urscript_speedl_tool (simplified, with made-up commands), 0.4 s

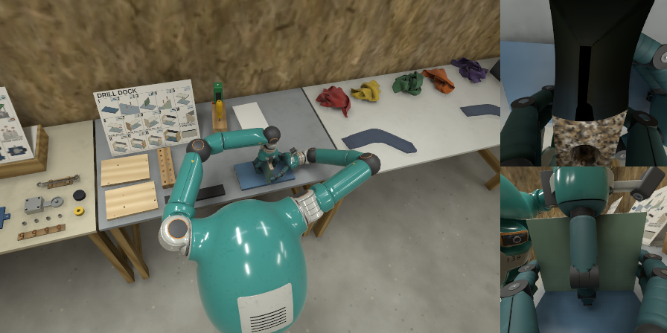R 157 1173 854, -95 -2 -32, -32 1 95, 126, tips 0 -72 146, 12 80 142, -12 80 142. L 150 1197 856, 0 100 0, 96 0 29, 42, tips 0 30 145, 12 -29 147, -12 -29 146. Base. Camera 1235, 5 81 58, 100 -7 0

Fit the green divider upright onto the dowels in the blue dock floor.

right: speedl(in_tool([0.000, 0.000, 0.000, 0.00, 0.00, 0.00]), a=5)
right: rq_move(0)
right: set_thumb([0.000, -0.059, -0.016])
right: set_index([0.000, 0.046, -0.021])
right: set_middle([0.000, 0.045, -0.021])
left: speedl(in_tool([0.000, 0.000, 0.000, 0.00, 0.00, 0.00]), a=5)
left: rq_move(171)
left: set_thumb([0.000, 0.000, 0.000])
left: set_index([0.000, 0.000, 0.000])
left: set_middle([0.000, 0.000, 0.000])
set_base([0.000, 0.000, 0.000])
